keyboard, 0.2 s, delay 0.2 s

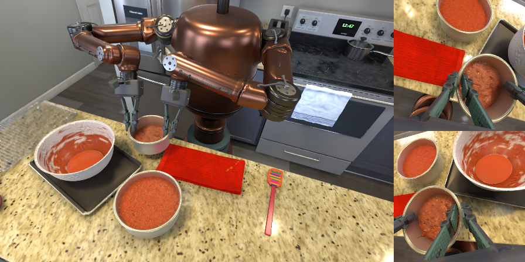R -238 598 633, 1 86 -51, -99 8 12, 12. L -84 599 602, -17 90 -40, -96 -6 27, 12. Camera 712, 3 70 72, 100 -4 0

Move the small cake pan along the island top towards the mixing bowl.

R> a1 f4 w1 x12 L> a1 f4 w1 x12
